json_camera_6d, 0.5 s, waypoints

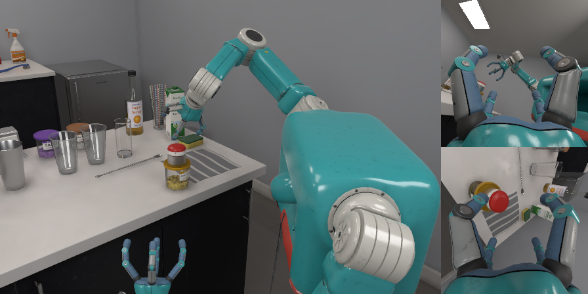R -122 -75 1187, -38 43 82, 33 -76 56, 105, tips 0 -59 123, 59 0 123, 0 59 123, -60 0 123. L -148 220 851, 2 -98 19, 10 -19 -98, 105, tips 0 59 123, 60 0 123, 0 -60 123, -59 0 123. Camera 647, 3 -92 -39
{"right": {"position": [-0.122, -0.075, 1.187], "rotation": [-0.866, -0.477, -0.149, 0.326, -0.765, 0.556], "gripper": 0.105, "thumb": [0.000, -0.059, 0.123], "index": [0.059, 0.000, 0.123], "middle": [0.000, 0.059, 0.123], "ring": [-0.060, 0.000, 0.123]}, "left": {"position": [-0.148, 0.220, 0.851], "rotation": [-0.994, -0.038, -0.098, 0.103, -0.185, -0.977], "gripper": 0.105, "thumb": [0.000, 0.059, 0.123], "index": [0.060, 0.000, 0.123], "middle": [0.000, -0.060, 0.123], "ring": [-0.059, 0.000, 0.123]}}

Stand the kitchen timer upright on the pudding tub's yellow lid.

{"done": true}
